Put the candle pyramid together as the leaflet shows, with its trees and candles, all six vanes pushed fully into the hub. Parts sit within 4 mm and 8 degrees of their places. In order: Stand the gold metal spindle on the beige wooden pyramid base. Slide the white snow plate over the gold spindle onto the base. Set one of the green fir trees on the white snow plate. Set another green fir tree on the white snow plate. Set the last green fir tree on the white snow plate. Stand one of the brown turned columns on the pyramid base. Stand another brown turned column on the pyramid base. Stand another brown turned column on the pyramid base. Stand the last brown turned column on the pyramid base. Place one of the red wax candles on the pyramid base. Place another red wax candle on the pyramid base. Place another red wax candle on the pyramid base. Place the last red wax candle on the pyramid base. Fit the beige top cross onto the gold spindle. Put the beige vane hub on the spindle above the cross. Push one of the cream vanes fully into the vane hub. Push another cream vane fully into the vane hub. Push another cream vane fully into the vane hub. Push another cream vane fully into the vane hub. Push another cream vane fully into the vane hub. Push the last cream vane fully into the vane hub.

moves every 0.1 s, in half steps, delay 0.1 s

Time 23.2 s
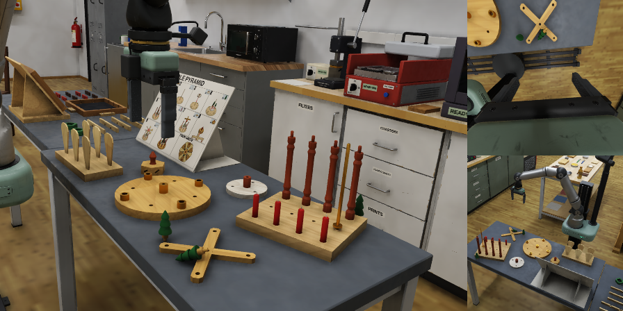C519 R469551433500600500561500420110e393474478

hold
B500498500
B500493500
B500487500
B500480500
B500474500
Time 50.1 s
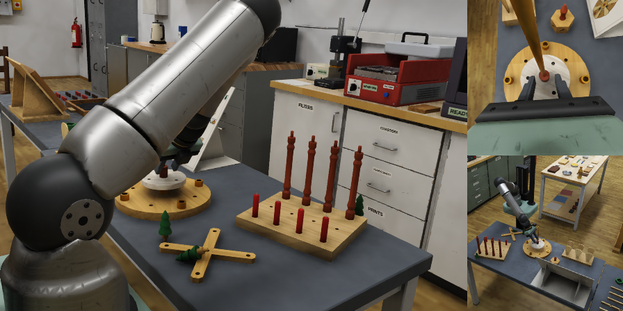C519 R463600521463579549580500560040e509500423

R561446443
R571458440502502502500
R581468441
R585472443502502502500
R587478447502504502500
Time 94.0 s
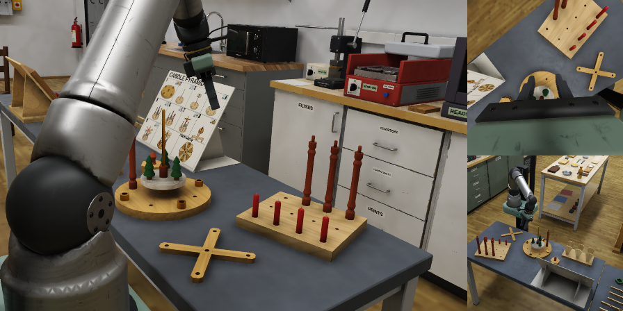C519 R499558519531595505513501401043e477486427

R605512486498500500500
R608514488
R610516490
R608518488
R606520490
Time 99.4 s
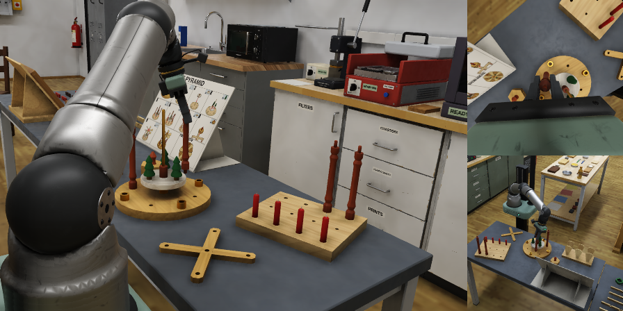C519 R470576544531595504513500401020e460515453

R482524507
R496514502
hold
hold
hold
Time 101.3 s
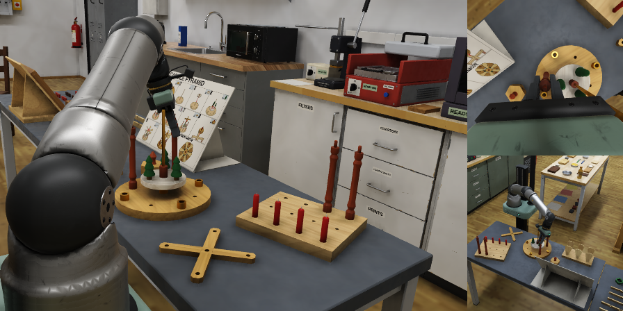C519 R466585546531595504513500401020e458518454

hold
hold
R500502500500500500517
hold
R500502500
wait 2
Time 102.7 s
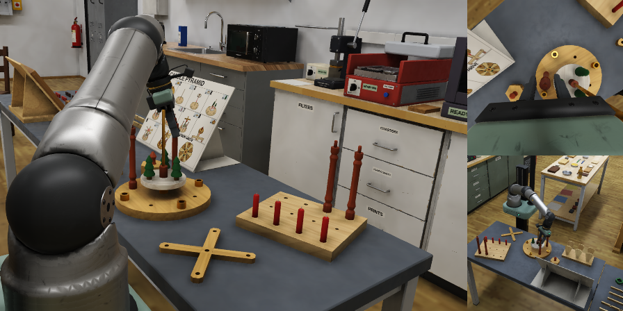C519 R465583546531595504513500401037e458517454

R482434495
R503436486
R533448478500502500500e527462478
R564460470500506500500
R584472463500508500506
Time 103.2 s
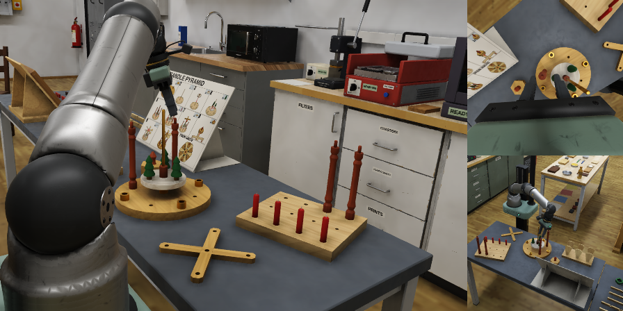C519 R467567542531595504512500401037e461508449

R592480461500508500500
R596486461500508500500
R596490463500508500500
R596492463500508500500
R596496463498508500500
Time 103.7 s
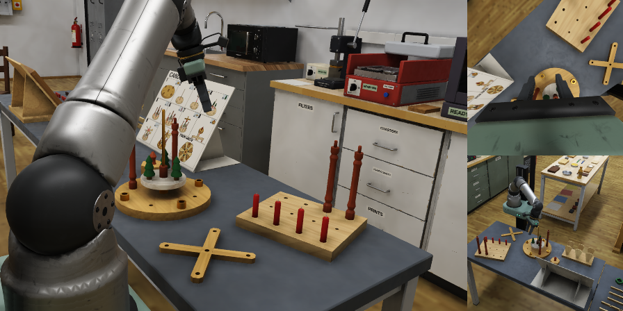C519 R493562532532595502504501400043e474497439

R596498463500506500500
R596500465500506500500
R596500465500508500500
R596504465500508502500e547498479
R596506463500508502500e547500479
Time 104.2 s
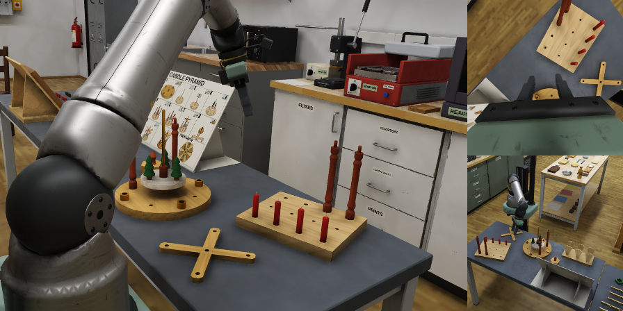C519 R519562522532595500497500400043e485494433

R596506463500508500500e543504484
R594508465498506500500
R596510465500506500500
R596514465500508500500
R590514467500508500500
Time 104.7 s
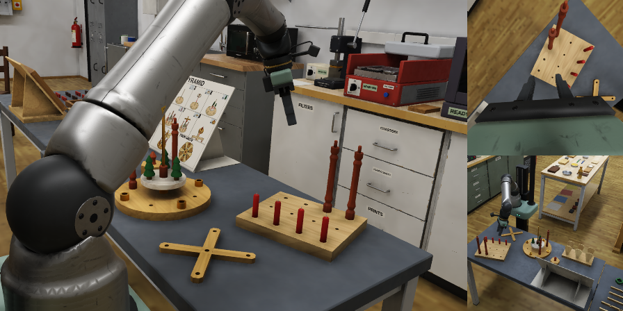C519 R546564511531595497491500400043e497497429

R585518471500506500500
R565520478500504498500
R541520486
R518514495
R506504498
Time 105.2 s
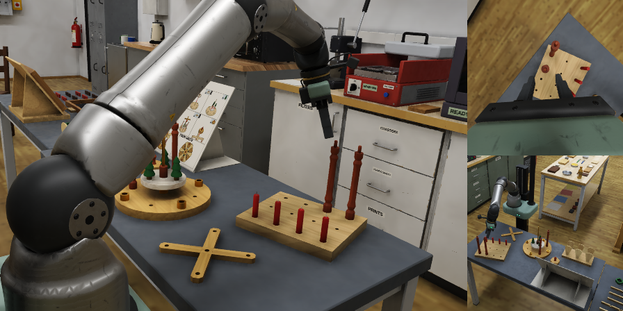C519 R563569505531595496487500401043e503501429

hold
hold
hold
R506516500
R514536499
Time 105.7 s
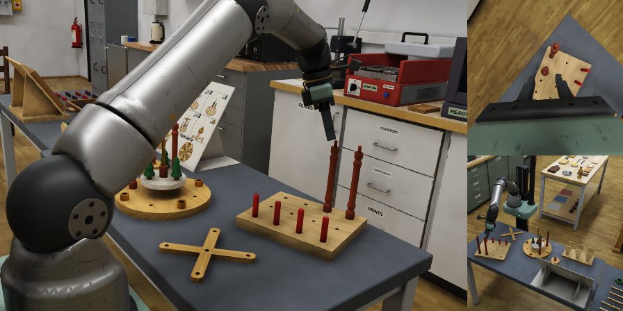C519 R564571505531595496487500401043e504502429

R518548497500500502500
R518548497
R516544497
R512538499
R506520500
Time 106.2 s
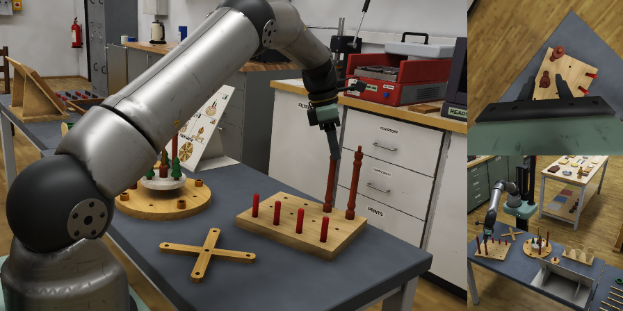C519 R568583505530595496487500401043e507507430

R502506500
hold
R500500500500500500460
R500500500500500500460
R500500500500500500466
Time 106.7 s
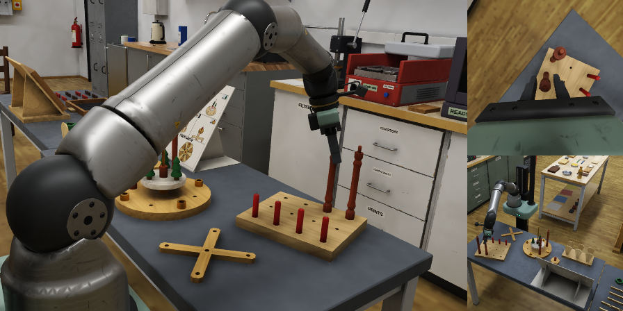C519 R568584505530595496487500401020e507507430

hold
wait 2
R500482500
R496462500
R472450500
R446450499e475454481
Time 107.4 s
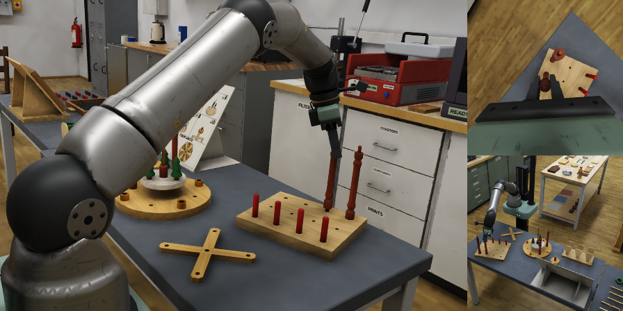C519 R568578504530595496487500401020e505504429

R420458498
R404470497
R394482498
R392486498
R394492498
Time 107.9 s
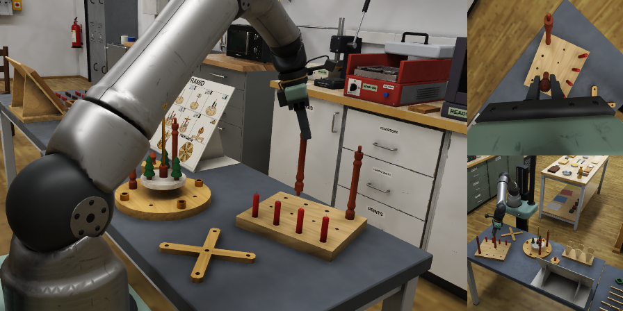C519 R543570504531595496487500401020e493489424

R394496498
R394498498
R392500498
R392502498
R392504498e464486494
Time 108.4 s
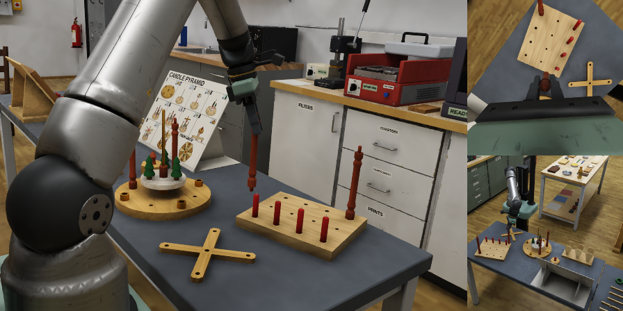C519 R516569504530595496487500401020e482483422

R392506498e466490498
R394508498e464492500
R392510498
R392512498
R394514498
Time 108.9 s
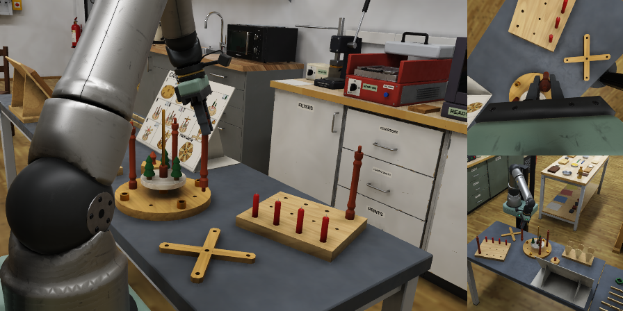C519 R484571503530595496487500401020e469480422

R396518498
R404524497
R418526499
R450526499
R478522499
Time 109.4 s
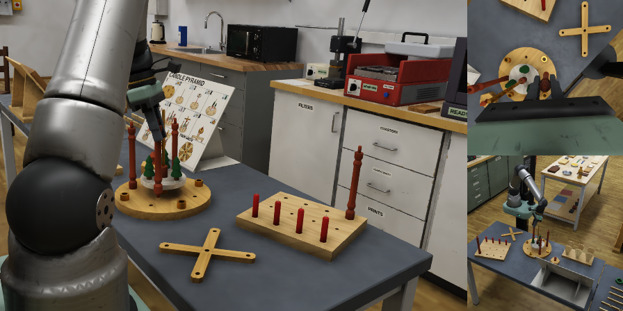C519 R458577502530595496487500401020e461482426

R494514500
hold
hold
hold
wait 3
R500504500
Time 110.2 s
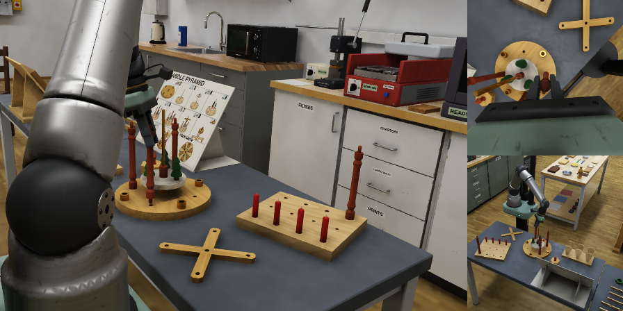C519 R457579502530595496487500401020e460482427

R500508500500502498500
R502510500
R500510500
R500512500
R500514500
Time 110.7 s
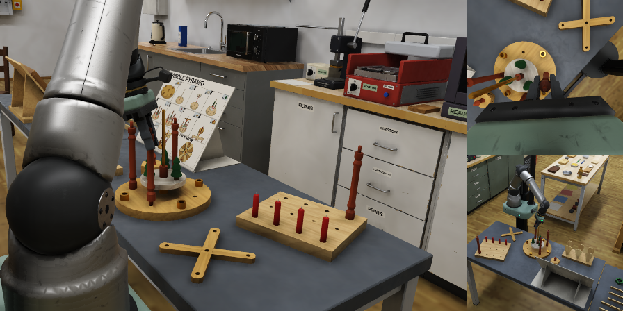C519 R457582502531595496486500401020e460483428

R500516500
R500514500
R500510500
hold
hold
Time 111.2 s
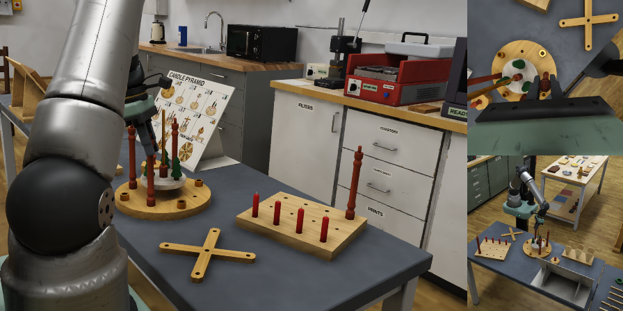C519 R457585502531595496486500401020e460484429

hold
hold
R500502500500500500517
hold
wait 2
R500500500
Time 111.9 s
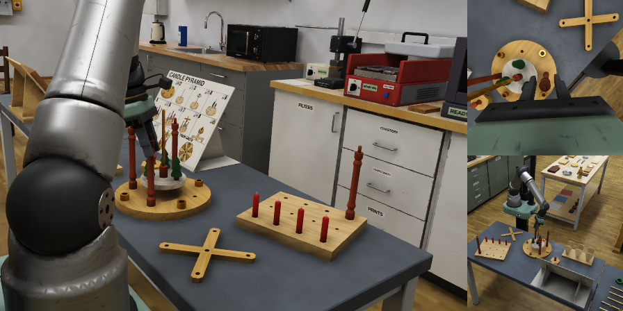C519 R457585502531595496486500401037e460484429

hold
hold
R494480500
R486458501
R480444501
R484442503e501486484
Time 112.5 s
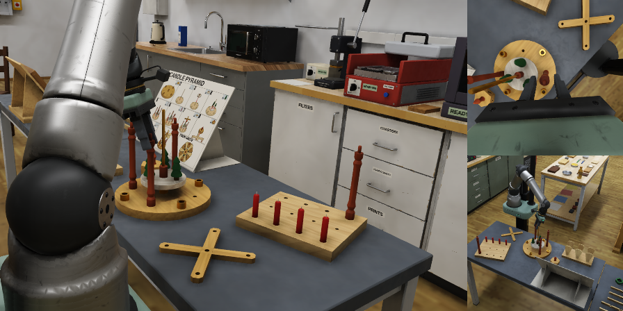C519 R455577503531595496486500401037e459482427

R506452502
R534468500
R564478498500504500500
R588480497500506500506
R602484496500506500500
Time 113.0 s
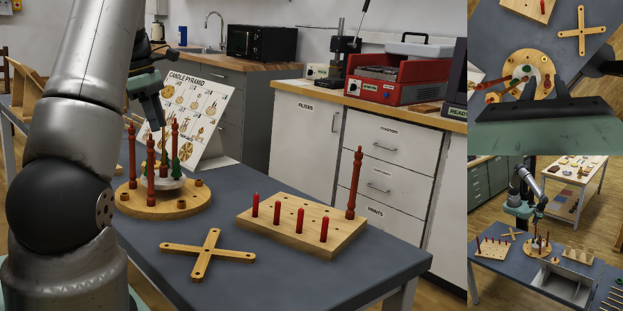C519 R466568502531595495484500401042e464479423

R604488496500506500500
R606492496500506500500
R606492496500508500500
R606494496500508500500
R606494496500506500500
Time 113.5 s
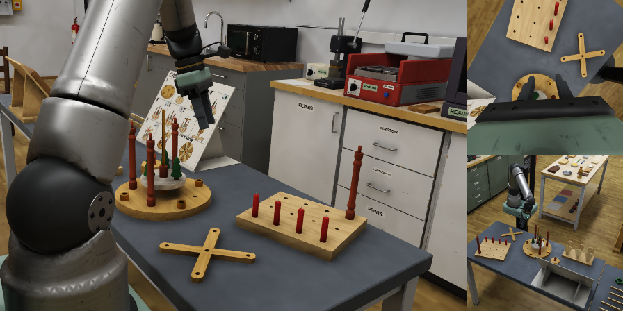C519 R495566501530595493477500403043e473479420

R606496496500506500500
R606496496500506498500
R604498496500506498500
R604498496500506500500e546520503
R606500494500506500500e550524505
